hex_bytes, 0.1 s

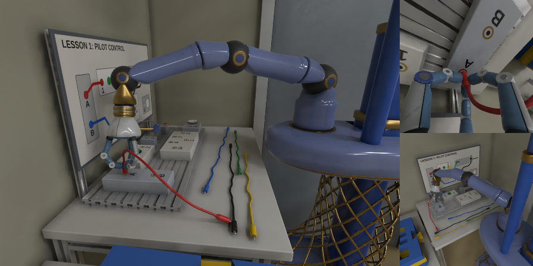R -218 300 570, -4 97 -25, -12 -26 -96, 10, tips 0 -16 132, 10 6 131, -10 5 131. Base. Camera 378, 0 32 95, 100 1 0

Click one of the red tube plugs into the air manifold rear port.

8007FE807800800800FFF800800800800800800800800800800800800
